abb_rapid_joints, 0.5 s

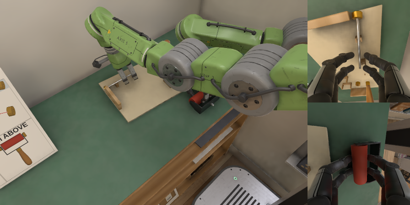R joints -30 3 59 27 64 -139 -94, 408 40 25, -37 -1 -93, -93 3 37, 31, tips 18 -21 145, 18 26 147, -18 27 147, -18 -21 145. L joints 5 46 9 35 54 -118 -163, 644 191 48, -9 -25 -96, 95 -32 0, 22, tips 19 19 146, 18 -19 147, -18 -19 146, -18 19 147. Torso joints 805. Base. Camera 118 552 712, 44 -41 -80, -67 -74 1
T_ROB_R: MoveAbsJ [-29.8,3.3,59.1,27.4,64.0,-139.2,-93.7], vmax, fine, tool0;
T_ROB_R: g_MoveTo 31.2;
T_ROB_R: Set_thumb [18.5,-21.0,145.2];
T_ROB_R: Set_index [18.4,26.1,146.7];
T_ROB_R: Set_middle [-18.4,26.6,146.6];
T_ROB_R: Set_ring [-18.4,-20.7,145.1];
T_ROB_L: MoveAbsJ [5.4,46.2,8.8,35.0,54.0,-118.5,-163.5], vmax, fine, tool0;
T_ROB_L: g_MoveTo 21.7;
T_ROB_L: Set_thumb [18.7,19.1,146.3];
T_ROB_L: Set_index [18.4,-18.6,146.8];
T_ROB_L: Set_middle [-18.4,-18.6,146.4];
T_ROB_L: Set_ring [-18.4,19.0,146.6];
Set_torso [805.4];
Set_base [0.0,0.0,0.0];

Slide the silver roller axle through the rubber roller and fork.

T_ROB_R: MoveAbsJ [-29.8,3.2,59.2,27.4,64.1,-139.3,-93.7], vmax, fine, tool0;
T_ROB_R: g_MoveTo 16.0;
T_ROB_R: Set_thumb [18.5,-2.7,137.6];
T_ROB_R: Set_index [18.4,-2.9,136.0];
T_ROB_R: Set_middle [-18.4,-2.7,136.2];
T_ROB_R: Set_ring [-18.4,6.8,131.8];
T_ROB_L: MoveAbsJ [5.6,45.4,10.5,35.6,55.2,-120.6,-162.1], vmax, fine, tool0;
T_ROB_L: g_MoveTo 22.1;
T_ROB_L: Set_thumb [18.7,19.3,146.3];
T_ROB_L: Set_index [18.4,-18.9,146.8];
T_ROB_L: Set_middle [-18.4,-18.9,146.4];
T_ROB_L: Set_ring [-18.4,19.3,146.5];
Set_base [0.0,0.1,0.0];
